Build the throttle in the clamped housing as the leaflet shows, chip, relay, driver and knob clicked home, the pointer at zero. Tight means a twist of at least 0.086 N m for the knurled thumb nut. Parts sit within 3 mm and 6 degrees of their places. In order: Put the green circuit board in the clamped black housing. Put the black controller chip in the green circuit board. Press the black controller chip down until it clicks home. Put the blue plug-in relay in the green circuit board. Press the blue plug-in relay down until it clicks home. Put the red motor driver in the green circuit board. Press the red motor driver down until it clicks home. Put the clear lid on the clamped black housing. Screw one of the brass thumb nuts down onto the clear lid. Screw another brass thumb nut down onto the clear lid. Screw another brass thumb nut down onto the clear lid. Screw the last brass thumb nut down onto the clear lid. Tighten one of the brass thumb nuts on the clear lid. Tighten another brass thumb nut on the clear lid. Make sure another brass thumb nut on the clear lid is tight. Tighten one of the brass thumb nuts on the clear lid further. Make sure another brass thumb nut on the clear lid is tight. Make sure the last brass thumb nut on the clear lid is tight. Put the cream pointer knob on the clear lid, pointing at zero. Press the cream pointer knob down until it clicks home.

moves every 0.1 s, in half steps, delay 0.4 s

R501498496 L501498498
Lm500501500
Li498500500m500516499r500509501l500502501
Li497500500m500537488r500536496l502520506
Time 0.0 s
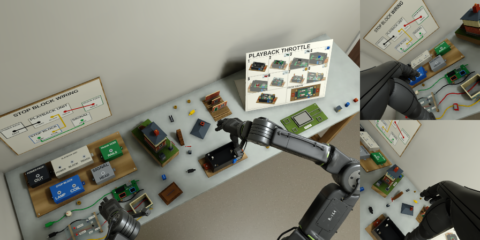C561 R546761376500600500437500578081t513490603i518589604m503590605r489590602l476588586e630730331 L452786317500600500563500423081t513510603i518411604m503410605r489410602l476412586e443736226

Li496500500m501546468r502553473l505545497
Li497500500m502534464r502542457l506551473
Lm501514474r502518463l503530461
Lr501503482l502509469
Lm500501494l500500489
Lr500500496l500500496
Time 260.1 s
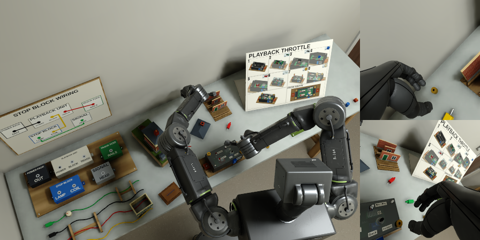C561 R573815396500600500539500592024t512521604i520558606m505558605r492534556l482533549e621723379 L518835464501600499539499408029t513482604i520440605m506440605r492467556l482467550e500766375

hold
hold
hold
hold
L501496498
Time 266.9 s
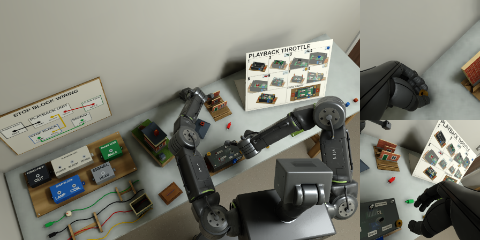C561 R573815396500600500539500592024t512521604i520558606m505558605r492534556l482533550e621723379 L517849470500600500542500409008t513471605i520451605m505449606r492466549l482467545e509779379

R599496558502458501500 L560442425500484500500t502487496m500507497e471426484
R615496565500446500500e683532505 L575446405500480500500r500499499e482422484
R626496571500436500500e729574501 L587452390500474500500i498507498r500499500e494426485
R631498575500432500500e750618483 L596454382498470499500e507436492
R634498580502432501500e736644453 L596456380497466501500e522442497
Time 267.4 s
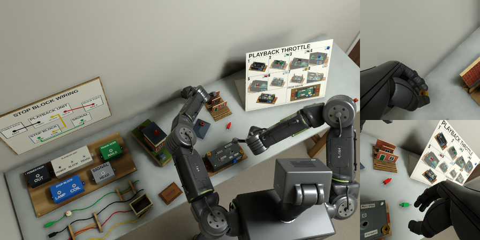C561 R581815401500600500529500596024t512521604i520558606m505558605r492534556l482533550e632722380 L519841467500600500544500410007t513471605i520451605m505450605r492465547l482465543e505772378

R633498577502434501500e701650431 L599456379497466501500e547428497
R622498571504442499500e649632425 L597458376497466501500e572414498
R610496563504452499500e601606434 L594462375498466499500e588410495
R588496552504464499500e562576451 L588470379498468499500e593420493
R569496541503474499500e538552466 L584478386498470499500e599430488
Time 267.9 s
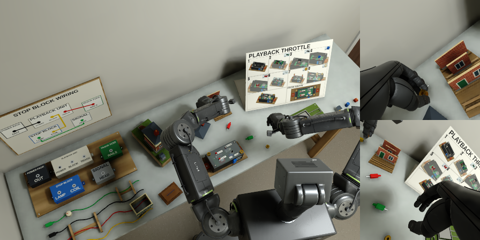C561 R603814415500600499490501599024t512521604i520558606m505558605r492534556l482533550e677738378 L535832448500600501558501418007t513471605i520451605m505450605r492464547l482465543e503756375

R542498524 L573490400497476501500e595446487
L562500413497482501500e581466491
R506498502 L546512435497488501500e549496504
L531520456e523520514
L516518476e506526515
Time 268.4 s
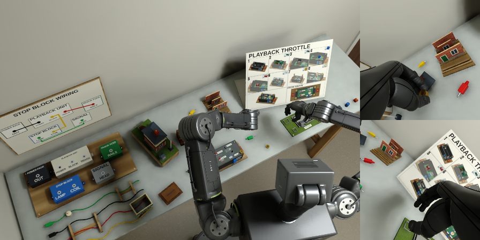C561 R628814429499600500453500588024t512521604i520558606m505558605r492534556l482533550e699759365 L557824420500600501577501436007t513471605i520451605m505450605r492464547l482465543e519739373

Le499516508
hold
L499500496
hold
hold
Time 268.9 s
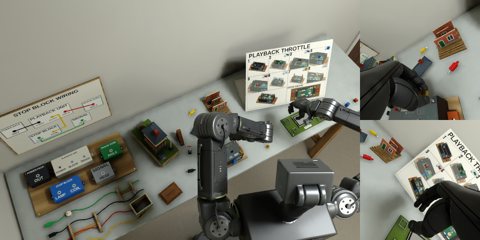C561 R631814431500600500451500587024t512521604i520558606m505558605r492534556l482533550e700761364 L567826408499600500582501443007t513471605i520451605m505450605r492464547l482465543e529737373

hold
hold
R494498498 L496500499
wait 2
Lt500487495
hold
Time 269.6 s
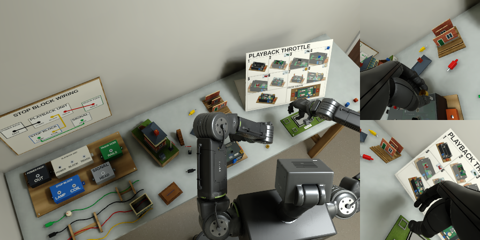C561 R630814431500600500451500587024t512521604i520558606m505558605r492534556l482533550e700761364 L567826407499600500582501443007t513471605i520451605m505450605r492464547l482465543e529738374

hold
L499502497
L499506497501500498500
L497510497
L497514497t503487496
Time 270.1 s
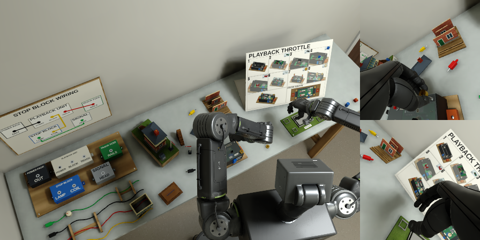C561 R630814431500600500451500587024t512521604i520558606m505558605r492534556l482533550e700761364 L567826408499600500582501443007t512471605i520451605m505450605r492464547l482465543e529738374

L497514497
L497514497
L497512497
L499512497e495518509
L499512497
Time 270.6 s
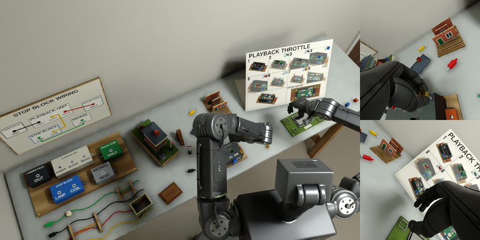C561 R630814431500600500451500587024t512521604i520558606m505558605r492534556l482533550e700761364 L566828408500600500582500443007t512471605i520452605m505450605r492464547l482465543e529739374

L499512497
hold
hold
L499498497
hold
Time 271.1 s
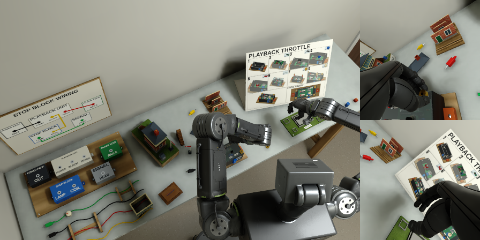C561 R630814431500600500451500587024t512521604i520558606m505558605r492534556l482533550e700761364 L566831407500600500582500443007t512471605i520452605m505450605r492464547l482465543e529741376

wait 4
L499500497500532500500e494484492
L501502498500566500500
L499500497498602499500e433490486
L499500497498624499500e377528489
L499500497501636498500
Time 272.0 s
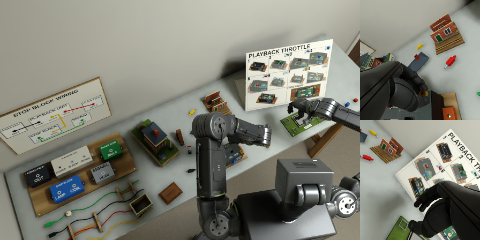C561 R630814431500600500451500587024t512521604i520558606m505558605r492534556l482533550e700761364 L566832407500600500582500443007t512471605i520452605m505450605r492464547l482465543e528742376

L497500497501642498500
L497500495501644498500e376530460
L497500495503638499500e385540458
L497500497503610499500e414538468
L497500497503578497500
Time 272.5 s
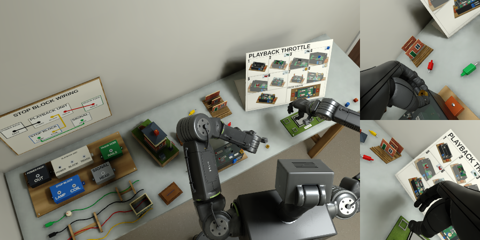C561 R630814431500600500451500587024t512521604i520558606m505558605r492534556l482533550e700761364 L566832407500600499536499407008t513471605i520452605m505450605r492464547l482465543e513742373

L499500497501556498500
L499500497501546498500
L499500496500542500500
L499502496498540499500t500487496i499507497e547446503
L499500497500542500500e543458504
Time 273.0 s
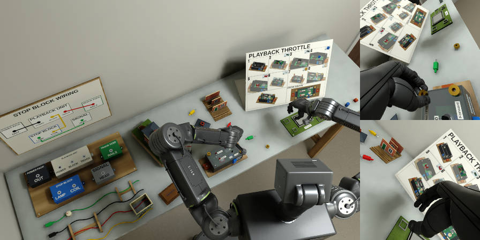C561 R630814431500600500451500587024t512521604i520558606m505558605r492534556l482533550e700761364 L566832407499600499441499419007t513471605i520451605m505450605r492464547l482465543e492748366

L499500502503548499500e473540504
L499500502503554499500e424614500
L496498501501562498500e414650499
L494498500499568497500t498485495m500504498
L494500500498586499500
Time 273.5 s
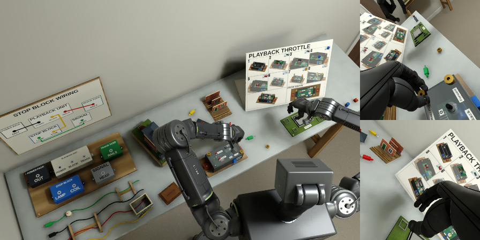C561 R630814431500600500451500587024t512521604i520558606m505558605r492534556l482533550e700761364 L566832407499600499420499440007t513471605i520452605m505449605r492464547l482465543e498740365

L496500501500610500500
L498500499499620497500e544576540
L498500499499616497500t496489496i498506498m500506498e560542543
L500498500499584497500t498495498i499503499m500503499
L502498501t500501500i501500500m500500499
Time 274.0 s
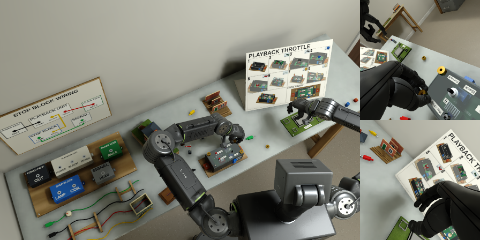C561 R630814431500600500451500587024t512521604i520558606m505558605r492534556l482533550e700761364 L566832407499600500403499478006t515471605i520453605m505451605r492464547l482465543e486763366

L502498501500498500500t500501500i500499500m500499500
L500496500500452500500t500501500i500498500m500498500e472488482
L498496499499412502500t499502500i499498500m500497501
L497498497499384502500t499503500i500497500m500496500e452438461
L497496495501384498500t499503500m500498500
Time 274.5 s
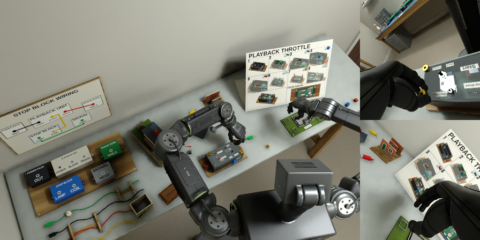C561 R630814431500600500451500587024t512521604i520558606m505558605r492534556l482533550e700761364 L566832407500600500414500551008t516472605i521451605m505450605r492464547l482465543e494772373

L499496496501400496500i500498499
L501496496501418496500e517404487
L501496496501428498500t500501500r500500501l500500501
L499498496499432497500t499500500i500500501l500500502e553402498
L500498494499434497500t498500500r500502505l500501502e518464497
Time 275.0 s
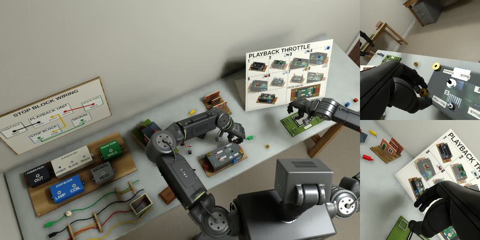C561 R630814431500600500451500587024t512521604i520558606m505558605r492534556l482533550e700761364 L566832408498600500400498495016t515475605i521447605m505446605r492464547l482465543e487764367

L500498494499434497500i499500501m500499500r500501503l501502505
L499496497501434498500r500502504l500501503
L499496502503428499500l500500503
L499498502503404499500r500501503
L502498501502380501500l501501502e540536538
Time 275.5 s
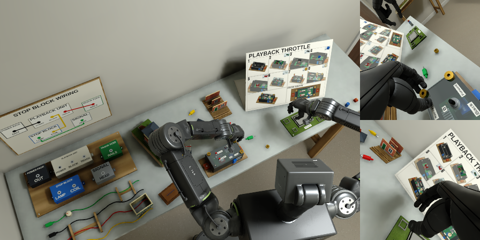C561 R630814431500600500451500587024t512521604i520558606m505558605r492534556l482533550e700761364 L566832407499600499417498444018t514476605i521446605m505446605r492465549l482466544e493745365

L502496501503364499500l500500501e579506549
L503496499502358501500t499495500i500505500m501503500r500499501l500500501e624460551
L503498499502356501500t499493500i500506500m501505500e657428541
L501498498501358503500t500493500i500507500m500505500e678410522
L496498499503370505500t500498499i500504499m500505500e661430509
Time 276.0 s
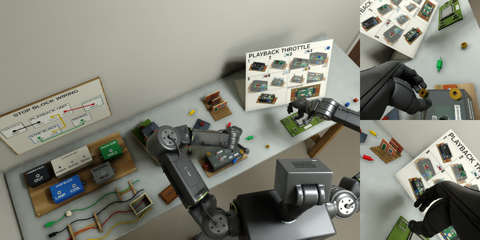C561 R630814431500600500451500587024t512521604i520558606m505558605r492534556l482533550e700761364 L566832407500600498465498406018t513476605i520446606m505445605r492467554l482467549e491755368

L494500500503392505500t501494498m500502499e616464504
L494500498501430503500t501490496i499504498m500504497r500500499l501500499
Lt502485495i499505498m499506497r500500497l501500498
Lt502484495i499505498
Lr500500498l500500498
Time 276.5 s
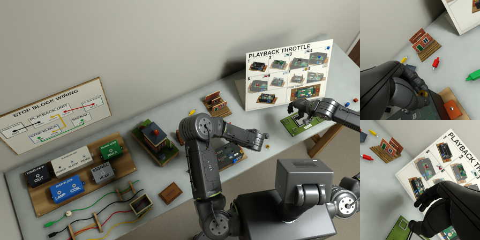C561 R630814431500600500451500587024t512521604i520558606m505558605r492534556l482533550e700761364 L566832407501600499561498421010t512472606i520451606m506448606r492466555l482467550e521743375

Lt502485495r500500498l500500498
Lr500500498
L496498499500520500500r500500498l501500498
L496498499500550500500
L496498499500588500500r500500498l500500498
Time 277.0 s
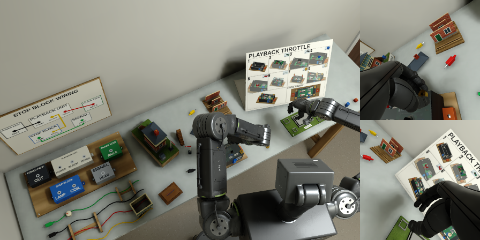C561 R630814431500600500451500587024t512521604i520558606m505558605r492534556l482533550e700761365 L566832408501600500582499443008t512472605i520453605m505450605r492466553l482467548e529741376

L498498499500616500500e403508487
L498498499500634500500e373522482
L498498499501642498500t500485495m500504498r500499499l500499499
L498498499501646498500e364536464
L499498497503648499500e373544458
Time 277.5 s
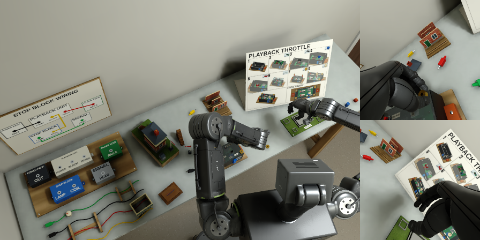C561 R630814431500600500451500587024t512521604i520558606m505558605r492534556l482533550e700761365 L566832408500600500560500420008t513472605i520452605m505451605r492466549l482467545e525740375

L498498499503632499500e394550463
L498498499503606497500t499485495r499499499l500499499e433532472
L500498500503582497500
L501498498503570497500
L500498500503566499500e523464499
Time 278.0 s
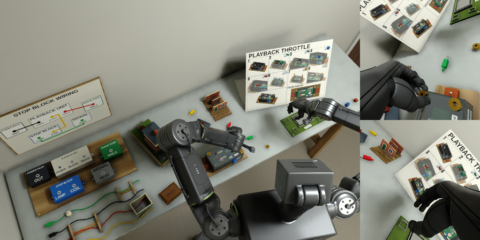C561 R630814431500600500451500587024t512521604i520558606m505558605r492534556l482533550e700761364 L566832407499600498464497407008t513472605i520452605m505451605r492465548l482466544e499745369

L501498503503566499500e491516501
L501496503503566499500e455582502
L502496501501568496500e442622502
L500498500501570496500
L498498499501586498500
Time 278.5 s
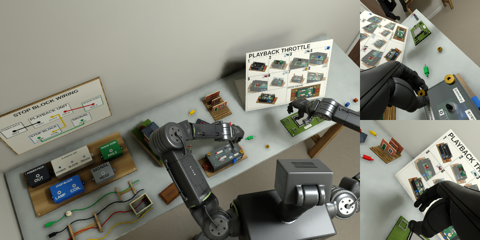C561 R630814431500600500451500587024t512521604i520558606m505558605r492534556l482533550e700761364 L566832407498600498418498442007t512471605i520452605m505450605r491465547l482465543e494745366

L500498500501610498500
L501498498499620497500
Re500500500 L501498498499616496500t500487496m500503499r500499500e558546542
L501496498499584496500t500494498i499502499m500501499
L501496498501548498500t500501500i500499500m500500499r500501500
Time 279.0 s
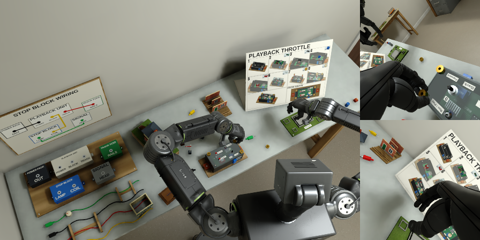C561 R630814431500600500451500587024t512521604i520558606m505558605r492534556l482533550e700760364 L566832407498600500400498492007t512471605i520452605m505451605r491465547l482465543e486763366

L501496498501498498500t500501500i500499500m500499500r500501500
L498496499502452501500t499501500i500499500m500498500e472484482
L496496499502412501500t499501500i500498500
L496496499502384501500t499503499i500496500m500496500e450440460
L497498497501386498500m500498500
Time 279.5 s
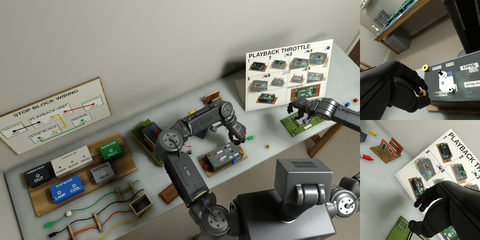C561 R630814431500600500451500587024t512521604i520558606m505558605r492534556l482533550e700761364 L566832407500600500414500551010t513473605i520451605m505450604r491465547l482465543e494773373

L499496496499404496500t500502500i500498500e487414475
L501496496499420496500r500500502l500501502
L501496496501430498500r500501503l500501503e552380496
L499498496501434498500m500499501l500502505e566384498
L498498493498438499500t501499500r500501505l500500503e538438500
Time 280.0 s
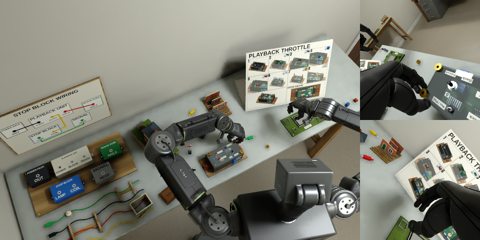C561 R630814431500600500451500587024t512521604i520558606m505558605r492534556l482533550e700760364 L566832408498600500401498488017t512476604i520446605m505446605r491465547l482465543e487765367

L500498494499440497500l500500502e490512499
L499498497501440498500r500500503l501500501
L497496501503438499500r500500502l501500501
L499496502503422499500l500500501
L502498501502398501500l500500501
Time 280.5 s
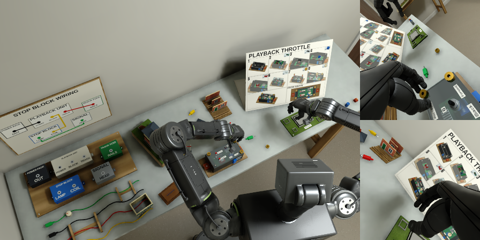C561 R630814431500600500451500587024t512521604i520558606m505558605r492534556l482533550e700760364 L566832407499600499419498442018t512476605i520446605m505445605r492466552l481466547e494744365

L503498499503374499500e553528543
L503498499503362499500e599488551
L503498499502356501500t500494500i500506500m500505500l501501501e637448549
L501498498501356503500e667420536
L499498497501364503500t500494500i499506500m500506500e674412515
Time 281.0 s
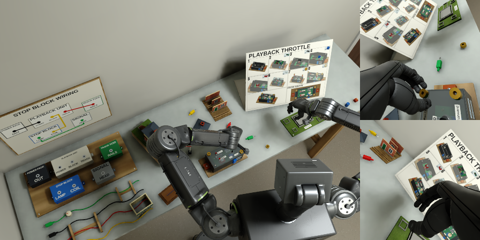C561 R630814431500600500451500587024t512521604i520558606m505558605r492534556l482533550e700760364 L566832407499600498463498407018t513476605i520446605m505445605r492467555l482466549e490754367

L496498501503376503500t500499500i499506500m500501500e643444507
L494498500501406503500t501496499i499502499m500502499
L494500498501444503500t502491497i499503498m500504498l500500499
Lt502486495i499504497m500506497r500500498l500500498
L496500499500492500500t502484495i499505498
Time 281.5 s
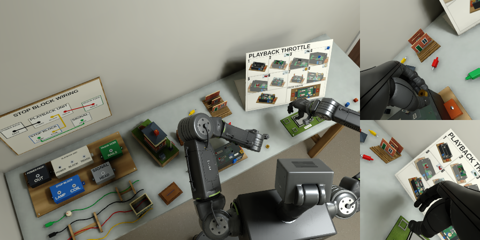C561 R630814431500600500451500587024t512521604i520558606m505558605r492534556l482533550e700760364 L566832407501600499559498419009t512472605i520451606m505449606r492467555l482467550e517745375

Lt502485495r500500497l501500498
L496498499l501500498
L496498499500506500500r500500498
L496498499500532500500r500500498l500500498e490486492
L496498499500564500500
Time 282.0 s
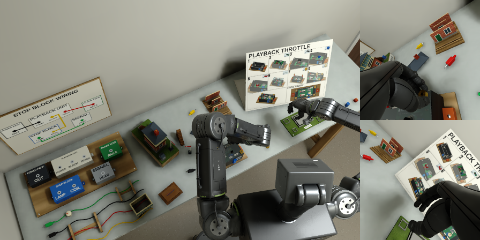C561 R630814431500600500451500587024t512521604i520558606m505558605r492534556l482533550e700760365 L566832408500600500582500443008t512472605i520453605m505451605r492467554l482467548e528742376

L497498501500600500500r500500498l500500498
L498498499500626500500e391516485
L498498499500640500500
L498498499501644498500t500485495m500503499r500499498l500499499e356538470
L500498500501646498500e365544462
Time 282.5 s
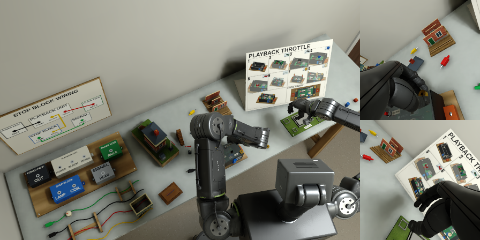C561 R630814431500600500451500587024t512521604i520558606m505558605r492534556l482533550e700760364 L566832408500600500573500431007t513472605i520452605m505451605r492467551l482467545e526741375

L500498500503640499500e380550461
L498498499504610499500
L498498499505574497500e458512480
L500498500503548499500r500499499l500499499
L500498500501536498500
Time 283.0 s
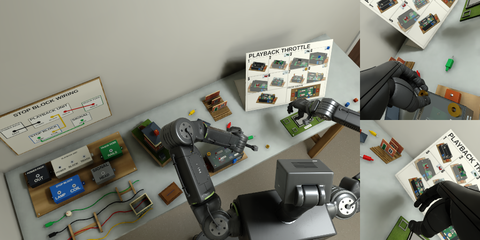C561 R630814431500600500451500587024t512521604i520558606m505558605r492534556l482533550e700760365 L566832407500600498486498401007t513472605i520453605m505451605r492466548l482466544e502744370

L500498500501534498500
L500498500501532498500
L500498500500532500500t499486495r499499500
L501498498500532500500
L501500496500532500500e554450501
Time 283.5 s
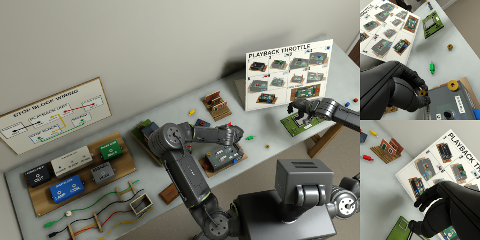C561 R630814431500600500451500587024t512521604i520558606m505558605r492534556l482533550e700760364 L566832407499600499435499424007t513472605i520452605m505451605r492465547l482465543e493747366

L504498501503536499500e510498503
L504498501504548499500
L502498501503564499500e398654502
L497498501501574498500
L496498501499592497500i500502499m500501499r500499500
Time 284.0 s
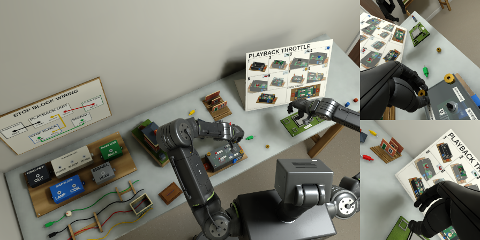C561 R630814431500600500451500587024t512521604i520558606m505558605r492534556l482533550e700760364 L566832407499600498418498443007t512471605i520452605m505450605r491465547l482465542e500738366

L498498499501614498500
L501498498499624496500i499505498m500502499
L501498498499618496500m500503499e556558541
L501496498499588496500t499494498i499502499m500502499
L501496498499552496500t500501500i500500501m500501500
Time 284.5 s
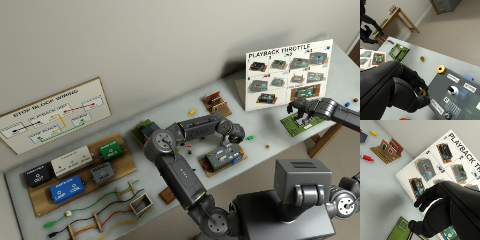C561 R630814431500600500451500587024t512521604i520558606m505558605r492534556l482533550e700760364 L566832407497600499401497489008t513472605i520452605m505451605r491464547l482465542e487761367

L501496498501504498500i500499500m500499500
L498496499502458501500t500502500i500499500m500498500
L496496499502416501500t499502500i500498500m500497500e452470467
L496496499502384501500t500503500i500497500m500496500
L497496497501380498500t500502500i500497499m500498500
